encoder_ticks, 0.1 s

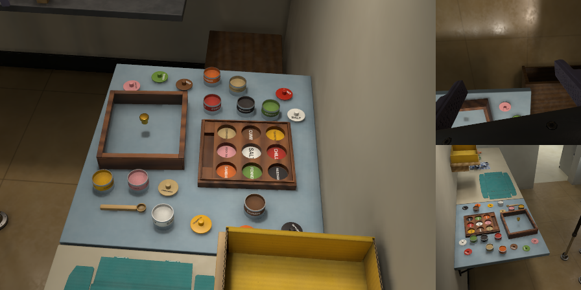R joints -100 110 59 129 55 100 143, 509 146 304, 0 0 -100, 0 100 0, 110. Torso joints 659. Base. Camera 916 -1084 1026, 9 65 -75, 99 -11 2
905,3296,2722,3512,2675,3181,3678,110,659,0,0,2048

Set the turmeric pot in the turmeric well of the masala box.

905,3296,2722,3512,2675,3181,3678,70,659,0,0,2048
